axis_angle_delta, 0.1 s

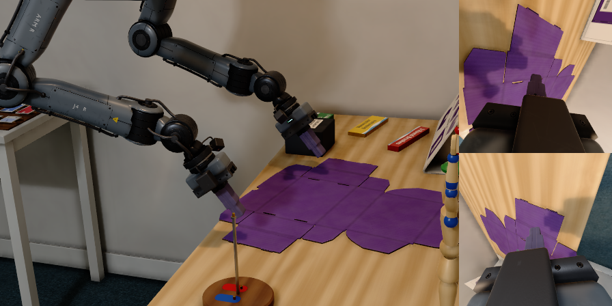R 291 -186 64, 56 7 -82, -82 -10 -57, 0. L 372 199 65, 62 -5 -78, 78 -6 62, 0. Base. Camera 809 -1534 730, -34 87 -35, 94 35 -5

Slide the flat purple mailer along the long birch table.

right position: 0.2 0.3 -4.3; rotation: -0.05 1.00 0.00 0.1; gripper: 0.0
left position: 0.2 0.3 -4.3; rotation: 0.02 0.17 0.98 0.5; gripper: 0.0
